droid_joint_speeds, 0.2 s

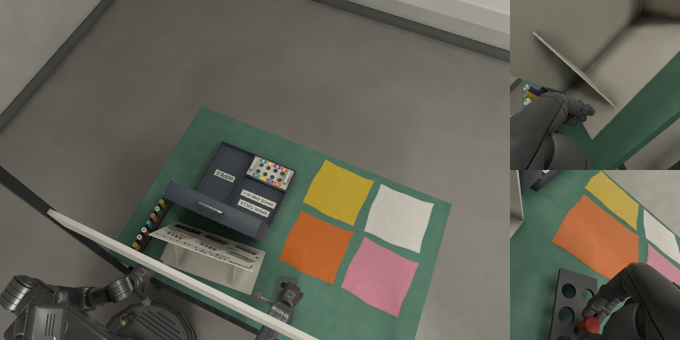R joints 34 61 -26 77 64 -56 1, 529 -508 871, 0 0 -100, 100 0 0, 13, tips 15 24 125, 22 52 126, 4 53 126, -12 47 122, -28 49 109. L joints 12 -6 -53 130 -27 -115 37, 301 -22 900, 0 0 -100, -100 0 0, 96, tips 15 12 123, 21 -106 124, 4 -106 125, -13 -107 122, -28 -104 102. Torso joints 311. Base. Camera 231 -565 2564, 37 24 -90, 53 -85 -1

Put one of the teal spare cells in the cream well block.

[-0.10, 0.28, 0.12, 0.39, 0.11, -0.17, 0.21, 1.00, 0.000, 0.000, 0.000, 0.000, 0.000, 0.000, 0.000, 0.000, 0.000, 0.000, 0.000, 0.000, 0.000, 0.000, 0.000, 0.00, 0.00, 0.00, 0.00, 0.00, 0.00, 0.00, 0.00, 0.000, 0.000, 0.000, 0.000, 0.000, 0.000, 0.000, 0.000, 0.000, 0.000, 0.000, 0.000, 0.000, 0.000, 0.000, 0.000, 0.000, 0.000, 0.00]
